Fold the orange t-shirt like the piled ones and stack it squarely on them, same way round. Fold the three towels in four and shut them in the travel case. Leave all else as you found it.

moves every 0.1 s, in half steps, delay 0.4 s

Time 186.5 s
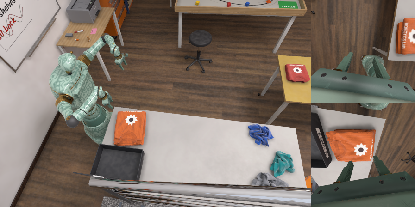C558 R375858475521598504483500598060e324808412 L393858581519598493466500406060e349819648

B500522457
B501525450
B502528444
B502532439
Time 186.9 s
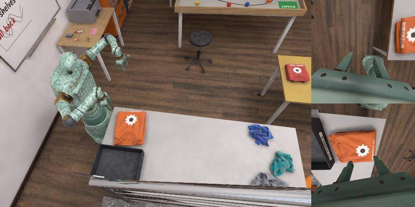C558 R372858473521598502489500599060e317808414 L397858578519598492460500408060e357819647

B502534435
B502536430
B503538426
B503539422
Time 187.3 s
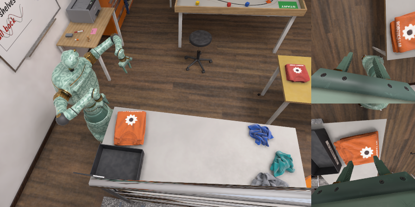C558 R365857470521598499503500600060e302808419 L405857570517598489447500415060e375819644

B503541420
B503542417
B503544415
B503544414
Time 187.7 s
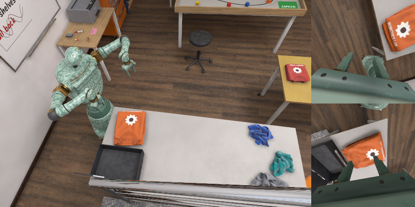C558 R355857467521598495523500597060e283808430 L414857557515598486431500427060e400819636

B504544413
B504544413
B503545413
B503544414
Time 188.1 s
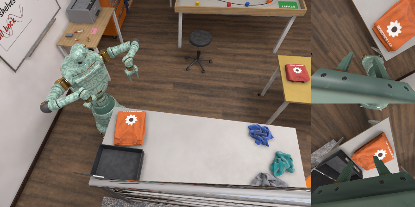C558 R342857467519598490546500589060e263808448 L421857539511598483416500446060e426819619

B503543416
B503542419
B503540421
B503539424
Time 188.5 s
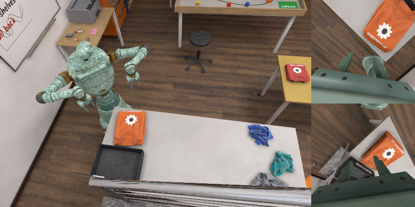C558 R328858469516598486567500574060e247808471 L423858520506598481405500469060e449819596

B503537428
B502535432
B502532437
B502529442
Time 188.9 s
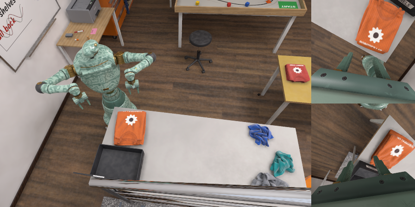C558 R317858475512598482583500556060e238808496 L421858501501598480400500493060e464819569

B501527448
B501524453
B501521460
B501517466
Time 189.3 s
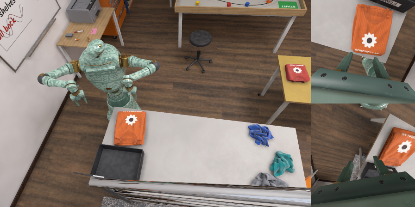C558 R308858482508598480593500538060e236808519 L416858486497598480401500513060e471819544

B500514473
B500510480
B500507487
hold
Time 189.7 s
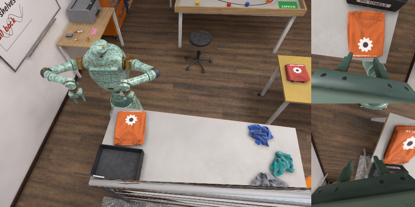C558 R303857487505598479597500524060e237808534 L410858477494598480404500527060e473819526

B500502498
B500503500
B500506500
B500509501
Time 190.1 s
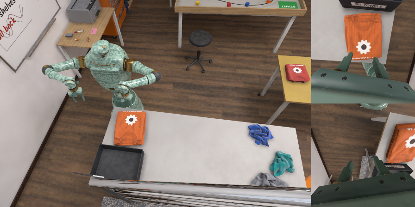C558 R301858490504598479598500518060e238808541 L407858473493598481406500533060e474819518

B500513500
B500516500
B500519500
B500521500
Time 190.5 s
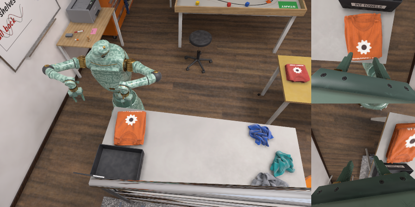C558 R302858490504598479598500518060e239808541 L408857472493598481406500533060e475819517

B500524500
B501527500
B501530500
B500532500
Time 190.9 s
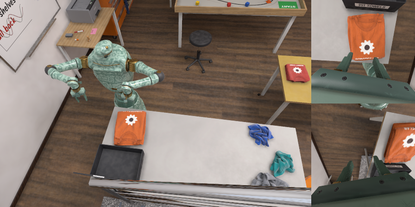C558 R309858489504598479598500518060e246808540 L415858471493598481406500533060e481819516

B500535500
B500538500
B500540500
B500542501
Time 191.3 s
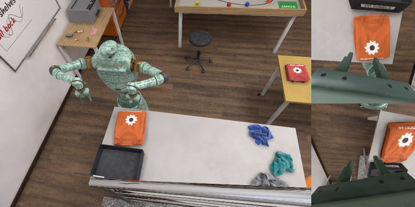C558 R320858487504598479598500518060e257808538 L426857469493598481406500533060e492819514

B501544501
B501547500
B500549500
B500551500
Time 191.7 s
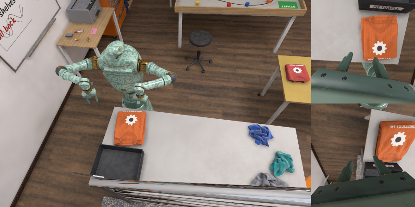C558 R335858484504598479598500518060e272808535 L441858467493598481406500533060e508819512

B501553500
B501554500
B500556500
B500557500
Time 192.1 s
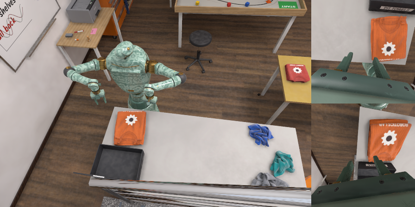C558 R355858481504598479598500518060e292808532 L461858463493598481406500533060e527819508

B501559500
B501560501
B500561501
B500562500
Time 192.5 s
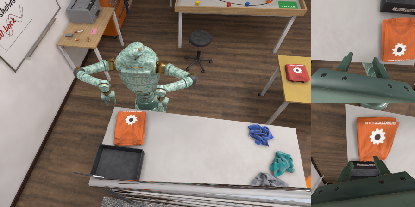C558 R377858477504598479598500518060e314808528 L483858459493598481406500533060e550819505

B501563500
B501564500
B500564500
B500565500
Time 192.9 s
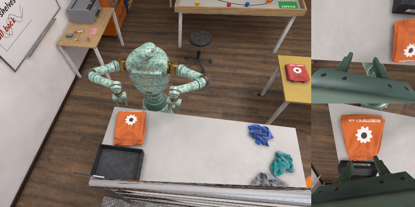C558 R402858472504598479598500518060e339808523 L508858455493598481406500533060e575819501

B501565501
B501565501
B500565500
B500565500
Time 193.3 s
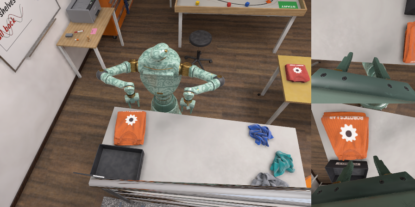C558 R429858468504598479598500518060e366808519 L535858450493598481406500533060e601819496

B501564500
B501564500
B501564500
B500563500
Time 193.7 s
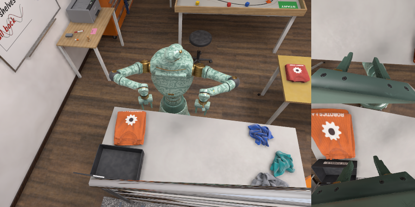C558 R456858463504598479598500518060e393808514 L562858446493598481406500533060e628819491

B500562500
B500561500
B501560501
B501558501
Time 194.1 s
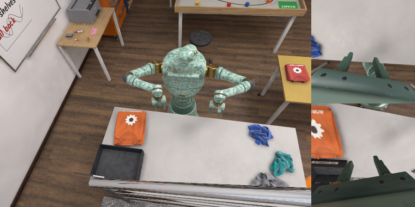C558 R483858459504598479598500518060e420808509 L589858441493598481406500533060e655819487

B501557500
B500556500
B500554500
B500552500
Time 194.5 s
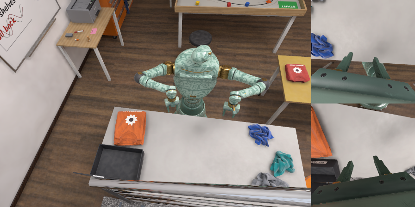C558 R509858455504598479598500518060e445808505 L615857437493598481406500533060e681819483

B501551500
B501549500
B500546500
B500544501
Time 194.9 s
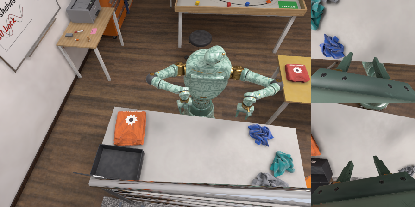C558 R532858451504598479598500519060e469808501 L639858433493598481406500533060e704819479

B500542501
B500540500
B500537500
B501535500
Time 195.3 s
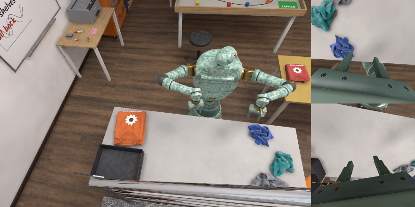C558 R553858447504598479598500519060e489808497 L659858430493598481406500533060e725819475

B501532500
B500529500
B500527500
B500524500
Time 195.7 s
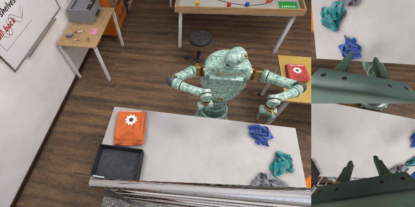C558 R570858444504598479598500519060e506808495 L676858427493598481405500533060e742819473

B500521500
B500518500
B500515500
B500512500
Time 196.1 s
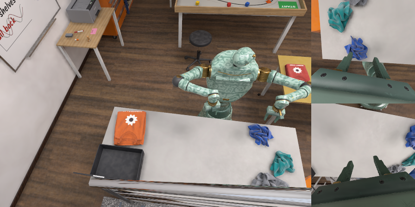C558 R582858442504598479598500519060e519808492 L688858425493598481405500533060e754819471

B500509500
B500507500
hold
hold
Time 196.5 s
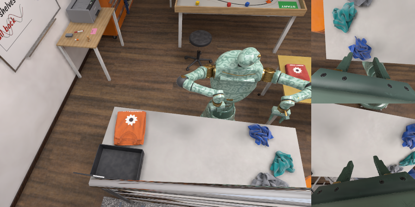C558 R590858441504598479598500519060e527808491 L696858424493598481405500533060e762819469

hold
hold
hold
L501504498500498500474
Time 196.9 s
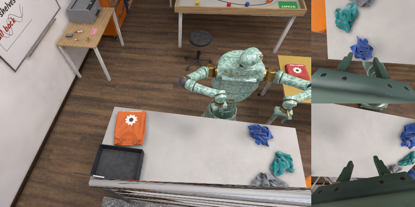C558 R593858440504598479598500519060e530808491 L699858423493598481405500533060e765819469

L505526489503490499500
L507552478507482500500
L511566473510480499500
L511566473510478499500
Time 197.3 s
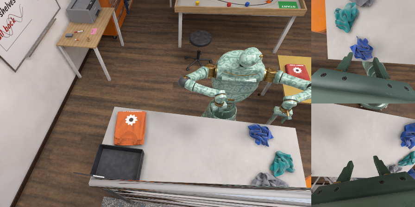C558 R593858440504598479598500519060e529808491 L699858423493598481405500533060e765819469

L511566473508478498500
L508566474508478498500
L509566472508478498500
L509566472508478498500
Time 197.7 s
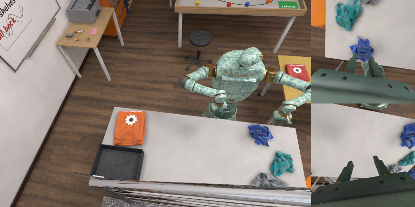C558 R593858440504598479598500519060e529808491 L700867419495599485403499523034e764823467

L511564473507478500500
L511564473509478501500
L512566472510476499500
L509564472508478498500
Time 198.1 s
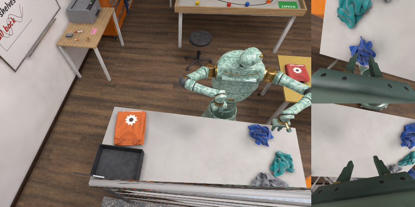C558 R593858440504598479598500519060e529808491 L702881413498600491400499506034e761828463

L505560482
L502556494500496500500
L501552498
L501552498
